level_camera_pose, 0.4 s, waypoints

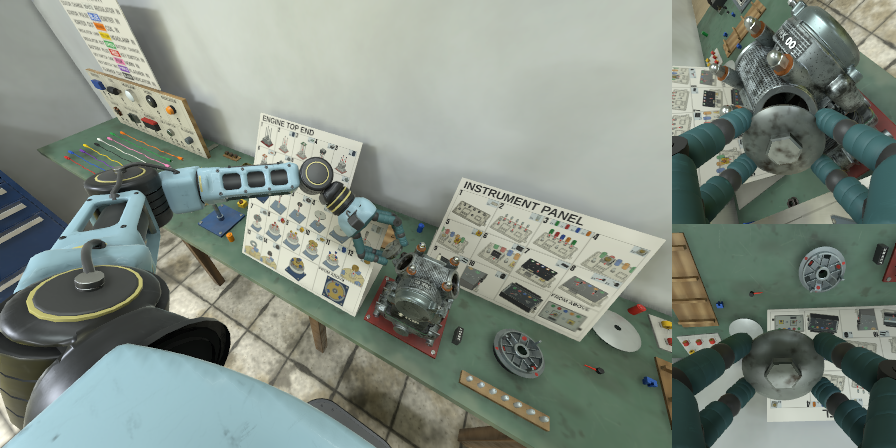R 485 326 57, 18 94 29, -85 -1 53, 40, tips 19 -28 130, 19 27 130, -19 28 130, -19 -29 130. L 117 438 316, 73 57 -38, -68 62 -39, 41, tips 19 28 130, 19 -29 130, -19 -28 130, -19 28 130. Base. Head 31 49. Camera 1465, 0 75 66, 100 0 0
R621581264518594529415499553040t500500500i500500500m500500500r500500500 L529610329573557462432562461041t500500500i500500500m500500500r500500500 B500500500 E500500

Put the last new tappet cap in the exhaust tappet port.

R621581264517594529415499553025t499522494i507465484m506463483r506538482 L530611328573557462432562461025t499477493i504537483m504536484r504464484
